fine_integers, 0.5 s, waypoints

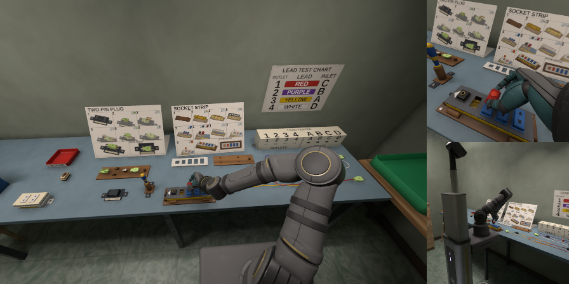R 427 233 87, 2 58 -81, 100 -4 0, 13, tips 13 22 104, 12 58 105, 6 38 52. Base. Camera 22 153 724, 73 -5 -68, -7 -100 0
42673,23329,8682,-19089,-18323,-6120,1342,1284,2210,10428,1235,5809,10515,554,3815,5223,0,0,0

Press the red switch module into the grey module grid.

42542,26906,6753,-18688,-18567,-6075,51,1512,4818,9437,1646,3223,9532,558,3674,5340,-9,-25,1
